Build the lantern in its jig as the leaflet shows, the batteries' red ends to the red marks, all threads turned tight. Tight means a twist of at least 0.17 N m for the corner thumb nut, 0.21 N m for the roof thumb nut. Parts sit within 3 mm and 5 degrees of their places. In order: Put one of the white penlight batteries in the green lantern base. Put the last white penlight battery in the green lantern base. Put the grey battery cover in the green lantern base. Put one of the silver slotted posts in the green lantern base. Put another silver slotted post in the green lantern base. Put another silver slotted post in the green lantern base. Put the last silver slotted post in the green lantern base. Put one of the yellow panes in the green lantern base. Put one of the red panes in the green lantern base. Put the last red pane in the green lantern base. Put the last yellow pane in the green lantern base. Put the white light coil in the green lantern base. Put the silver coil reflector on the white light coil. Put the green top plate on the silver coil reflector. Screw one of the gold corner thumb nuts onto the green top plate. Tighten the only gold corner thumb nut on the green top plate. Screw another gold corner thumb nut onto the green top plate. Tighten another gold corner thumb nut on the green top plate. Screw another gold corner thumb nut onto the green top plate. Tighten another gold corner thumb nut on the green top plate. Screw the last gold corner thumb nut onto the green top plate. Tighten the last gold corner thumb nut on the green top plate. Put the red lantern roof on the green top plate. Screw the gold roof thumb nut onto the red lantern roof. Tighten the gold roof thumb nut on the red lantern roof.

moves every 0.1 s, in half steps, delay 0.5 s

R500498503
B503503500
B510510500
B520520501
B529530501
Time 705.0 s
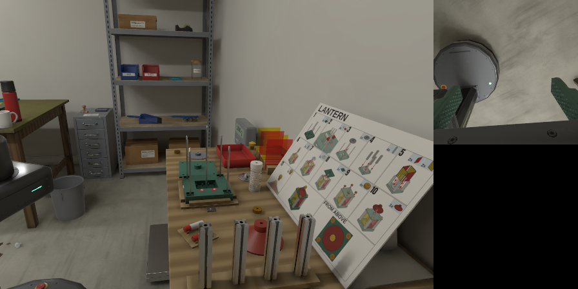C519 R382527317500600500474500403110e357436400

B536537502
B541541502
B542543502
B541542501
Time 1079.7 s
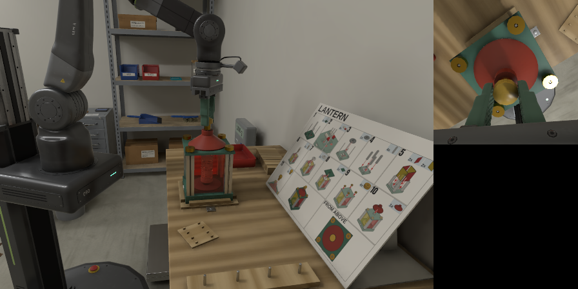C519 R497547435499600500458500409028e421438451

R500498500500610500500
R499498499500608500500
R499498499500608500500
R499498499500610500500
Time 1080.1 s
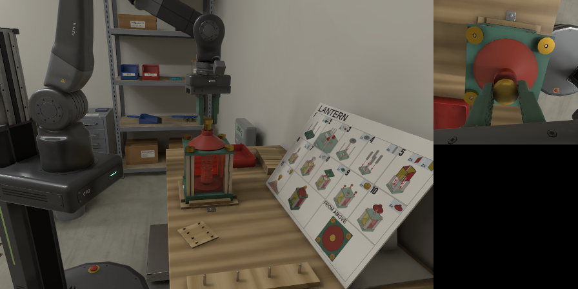C519 R497547435500600500404500471028e421437451

R499498499500610500500
R499498499500602500510
R499498499500564500508
R499498499500524500500
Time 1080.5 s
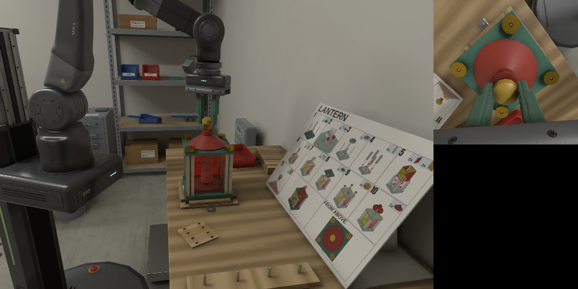C519 R497547435500600500414500551028e421437451

hold
hold
R499500501
hold
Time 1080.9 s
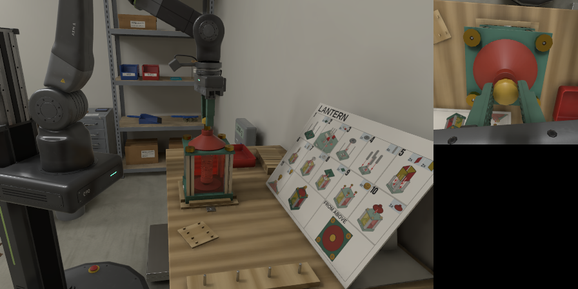C519 R497547435500600500473500596028e421437451

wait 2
R497498500500452500500
R497498500500406500500
R497500500500392500500
R499500499500392500500
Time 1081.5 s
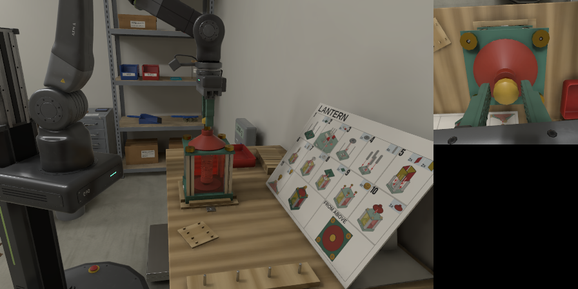C519 R497547435500600500478500598036e421437451

R500498500500392500500
R499498501500392500500
R497500500500390500500
R497500500500390500500
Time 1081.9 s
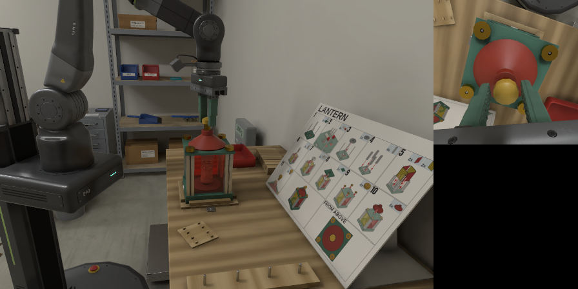C519 R497547435500600500430500571036e421437451

R499498499500392500500
R499498499500392500500
R499498499500392500500
R499500501500390500500
